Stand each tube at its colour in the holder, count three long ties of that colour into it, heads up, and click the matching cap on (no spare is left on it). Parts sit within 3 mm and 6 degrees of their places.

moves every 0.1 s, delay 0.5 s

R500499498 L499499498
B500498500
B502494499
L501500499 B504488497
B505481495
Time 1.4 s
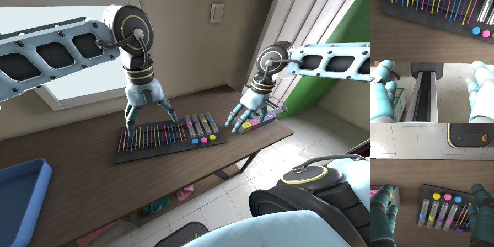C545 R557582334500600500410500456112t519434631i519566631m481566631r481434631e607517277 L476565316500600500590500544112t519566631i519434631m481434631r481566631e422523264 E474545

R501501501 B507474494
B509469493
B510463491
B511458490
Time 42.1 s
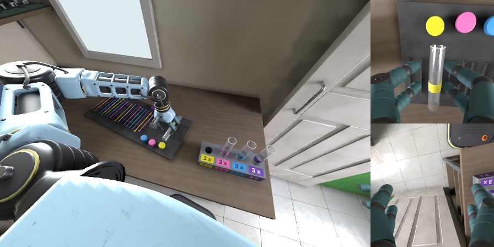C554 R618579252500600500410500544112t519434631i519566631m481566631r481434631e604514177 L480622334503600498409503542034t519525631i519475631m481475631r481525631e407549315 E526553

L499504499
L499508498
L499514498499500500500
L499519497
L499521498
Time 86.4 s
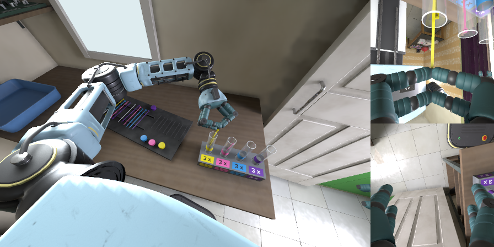C554 R618579252500600500410500544112t519434631i519566631m481566631r481434631e604514177 L528583303524548416596498526000t519506609i519493610m481494608r481505608e441558329 E526553

hold
hold
hold
hold
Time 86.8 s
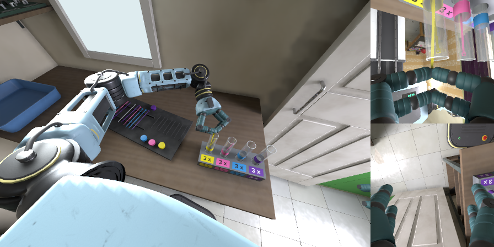C554 R618579252500600500410500544112t519434631i519566631m481566631r481434631e604514177 L527593305526548416596495526000t519506609i519493610m481494608r481505608e440563328 E526553

hold
L499498499t500496497i500508494m500506496r500494496
L499497499t500498499i500503498m500502499r500498499
L499495499t500501500i500499500m500499500r500501500
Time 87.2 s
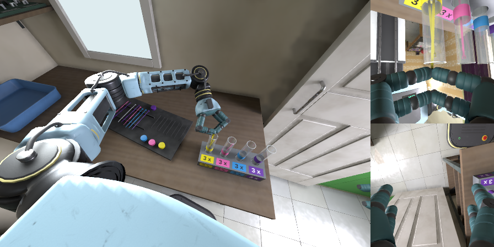C554 R618579252500600500410500544112t519434631i519566631m481566631r481434631e604514177 L527593305526548416596495526000t519506609i519493610m481494608r481505608e439563328 E526553

L496493500501500499500t500503500i500497500m500497500r500504500
L481495504506501498500t500509500i500492500m500492500r500508500
L462500508511502497500r500508500
L444510513517504496500
L433519517520505496500t500502500
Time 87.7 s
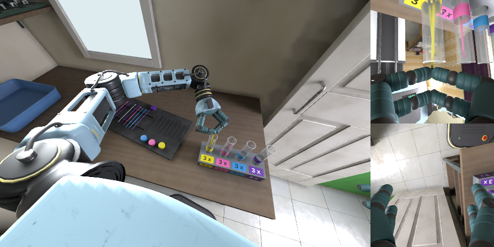C554 R618579252500600500410500544112t519434631i519566631m481566631r481434631e604514177 L527593305526548416596495526000t519506609i519493610m481494609r481505609e439563328 E526553

L428526520521507496500e443488477
L427529521521508496500
L427529522521508497500
L427528523521509498500
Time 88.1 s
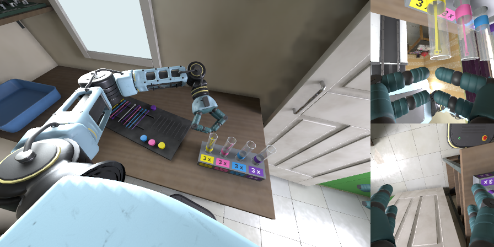C554 R617579252500600500410500544112t519434631i519566631m481566631r481434631e603514177 L522592306526552419596491525009t519513609i519487610m481488609r481512609e434561328 E526553

L427527524521509499500
L427527525521510499500
L427526526521510500500
L426525526521510500500
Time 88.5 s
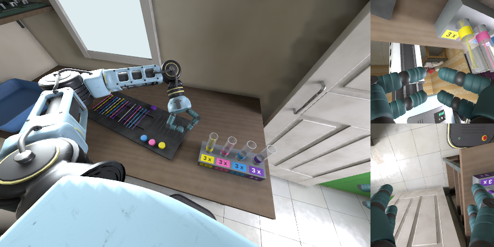C554 R618579252500600500410500544112t519434631i519566631m481566631r481434631e604514177 L499600313525569432597481516014t519515609i519485610m481486609r481515609e415558320 E526553

L426523527521510501500
L426522528520510501500
L426521528520510502500
L426520529520510503500
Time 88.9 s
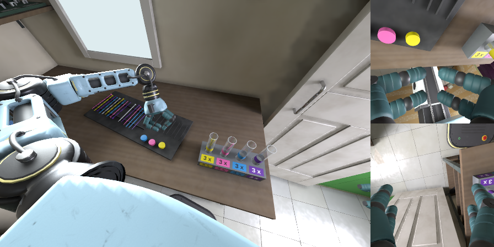C554 R618579252500600500410500544112t519434631i519566631m481566631r481434631e604514177 L474609322522583448597475501014t519515609i519485610m481485609r481515609e399555308 E526553

L426518529520511504500e487493470
L426517530520511504500
L426516530520511504500
L428515529519510505500
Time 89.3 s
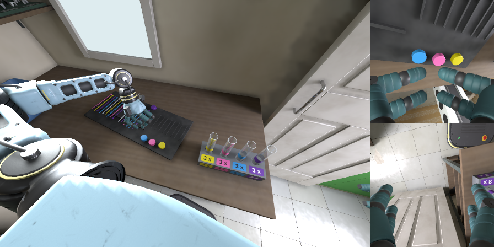C554 R618579252500600500410500544112t519434631i519566631m481566631r481434631e604515177 L449618332518593467596476485014t519515609i519485610m481485609r481515609e389551294 E526553

L435513526517509505500
L445511522515508505500
L461509515511505504500
L477506509507503503500
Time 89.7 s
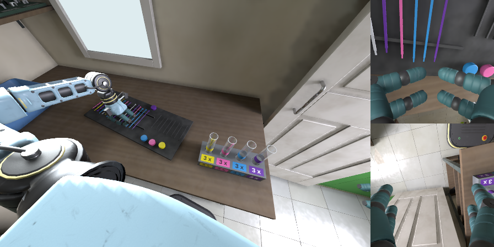C554 R618579252500600500410500544112t519434631i519566631m481566631r481434631e604515177 L424625343513598487593484469014t519515609i519485610m481485609r481515609e385549284 E526553

L489503504
L496501501
hold
hold
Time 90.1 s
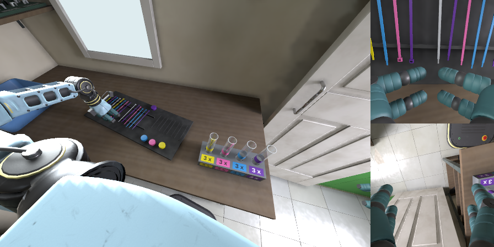C554 R618579252500600500410500544112t519434631i519566631m481566631r481434631e605515177 L402630352508600505590495456014t519515609i519485610m481485609r481515609e384547279 E526553

hold
hold
hold
L502499499
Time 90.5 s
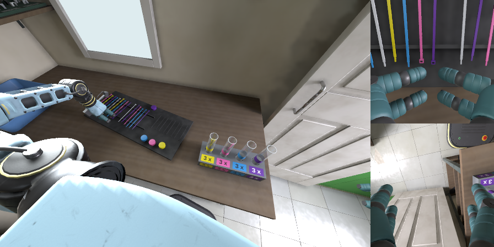C554 R618579252500600500410500544112t519434631i519566631m481566631r481434631e605515177 L396632355506599511589500454014t519515609i519485610m481485609r481515609e384547279 E526553

hold
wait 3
L500503500500501500500
L501508500500502500500
L501513501
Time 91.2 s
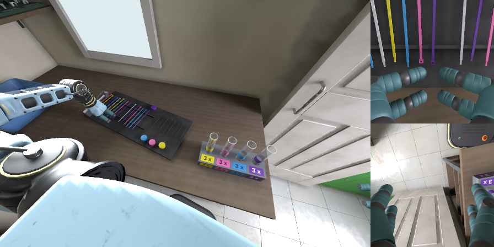C554 R618579252500600500410500544112t519434631i519566631m481566631r481434631e605515177 L396632355506599511589500454014t519515609i519485610m481485609r481515609e384547279 E526553

L501516501
L501514501
L501509500
L500504499
L500501499t500495500i500506499m500505500r500495500
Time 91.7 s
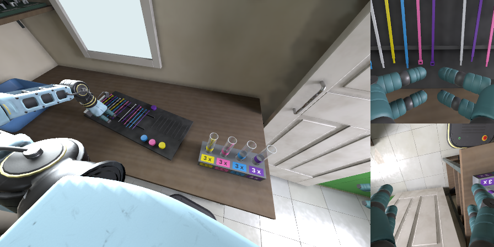C554 R618579252500600500410500544112t519434631i519566631m481566631r481434631e605515177 L397633355506599511588500453014t519515609i519485610m481485609r481515609e384547280 E526553

hold
L501499500t500495500m500505500r500495500
Lt500495500i500505500m500505500r500495500
Lt500495500i500505500m500505500r500495500
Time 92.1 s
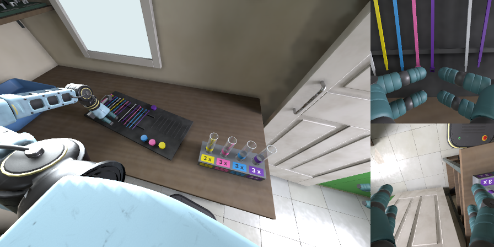C554 R618579252500600500410500544112t519434631i519566631m481566631r481434631e605515177 L397638356506599511588500452014t519515609i519485610m481485609r481515609e385548282 E526553

Lt500495500i500505500m500505500r500495500
Lt500499499i500501499m500502499r500498499
Lt500498498i500503498m500503498r500497498
Lt500496497i500506496m500505496r500495496
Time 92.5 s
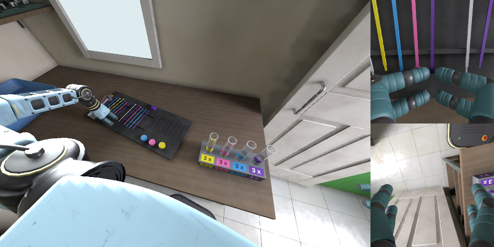C554 R618579252500600500410500544112t519434631i519566631m481566631r481434631e605515177 L397638356506599511588500452004t519510609i519490609m481490609r481511609e385548282 E526553

Lt500494496i500509494m500508494r500491494
hold
hold
hold
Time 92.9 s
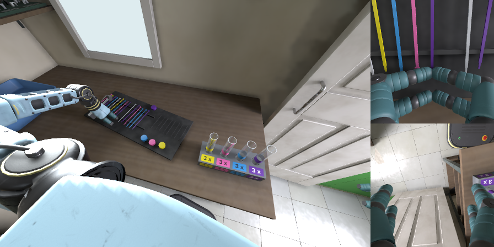C554 R618579252500600500410500544112t519434631i519566631m481566631r481434631e605515177 L397638356506599511588500452000t519506610i519493610m481493610r481507610e385548282 E526553

L500496500
L501490499
L507476496499500500500e497499490
L515463492497499500500e496499486
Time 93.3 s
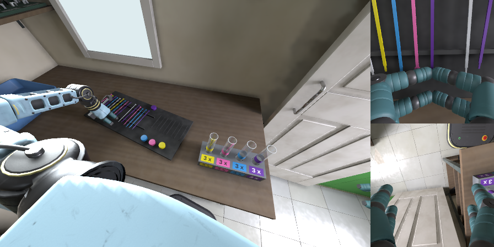C554 R618579252500600500410500544112t519434631i519566631m481566631r481434631e605515177 L397638356506599511588500452000t519506609i519493609m481494608r481505609e385548282 E526553

L531456484494496499500
L546457477491494498500
L558460472489493497500
L563462470488493497500
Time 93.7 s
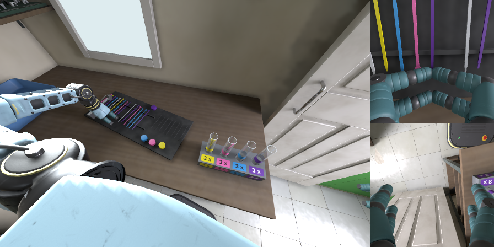C554 R618579252500600500410500544112t519434631i519566631m481566631r481434631e605515177 L397637356506599511588500452000t519506609i519493609m481494608r481505609e385548282 E526553

L564463469487493497500
L565465468487493498500
L565466467487493498500
L566466468487493498500
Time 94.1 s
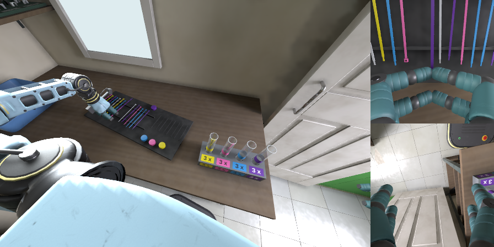C554 R618579252500600500410500544112t519434631i519566631m481566631r481434631e605515177 L406624352507600506589497455000t519506609i519493609m481494608r481505609e384547277 E526553

L566466468486493498500
L566467468486493498500
L566468468486493498500
L566468467486493498500
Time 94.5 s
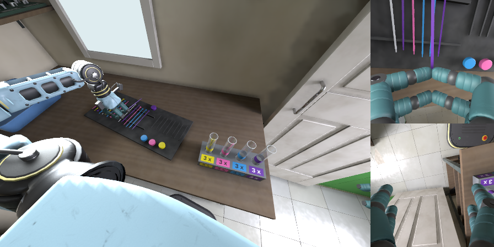C554 R618579252500600500410500544112t519434631i519566631m481566631r481434631e604515177 L425613343509599495592490463000t519506609i519493609m481494608r481505609e384547280 E526553

L566468467486493499500
Re500500500 L567468467486493499500e537504548
L567469468486493500500e542502548
L567469468486493500500e547499546
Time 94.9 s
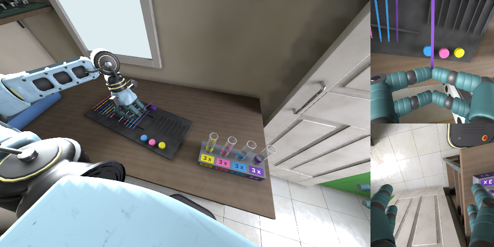C554 R618579252500600500410500544112t519434631i519566631m481566631r481434631e604514177 L447601332511598482595484473000t519506609i519493609m481494608r481505609e387548290 E526553

L567470468485493500500e551498542
Re500498500 L568470468485493500500e555495537
L568470468485493500500
L568471468486493501500
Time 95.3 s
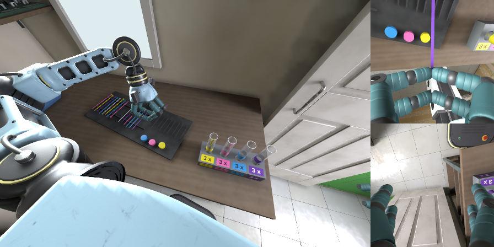C554 R618579252500600500410500544112t519434631i519566631m481566631r481434631e604514177 L473589320514593467597480485000t519506609i519493609m481494608r481505609e397551305 E526553

L568471468486493501500
L568472468486494501500
L569473468485494501500
L569474468485493502500
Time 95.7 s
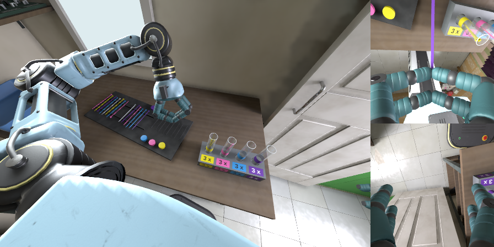C554 R618579252500600500410500544112t519434631i519566631m481566631r481434631e604514177 L496579309516587454598479496000t519506609i519493609m481494608r481505609e414551320 E526553

L569475469485493502500e564492499
L570475470485493502500e565491493
L571477470485494502500e566493487
L571480471485494503500e566495481
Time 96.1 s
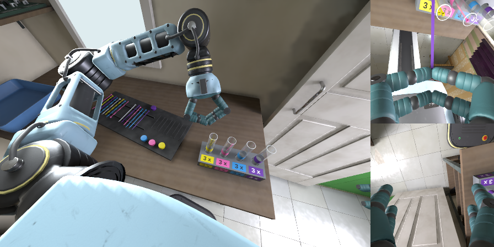C554 R618579252500600500410500544112t519434631i519566631m481566631r481434631e604514177 L516570300518580443598482505000t519506609i519493609m481494608r481505609e436548329 E526553

L571485472484494503500
L569491475484494504500
L559502483487495503500
L545512490490495502500
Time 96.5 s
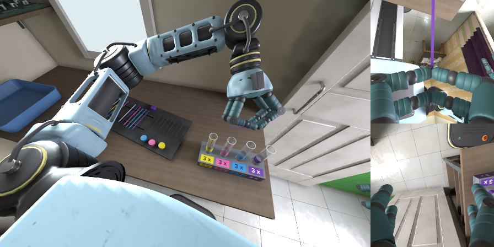C554 R618579252500600500410500544112t519434631i519566631m481566631r481434631e604514177 L543560288520569430598488515000t519506609i519493609m481494608r481505609e459545329 E526553

L527516497494496501500
L512513500
L503507501
L500503500
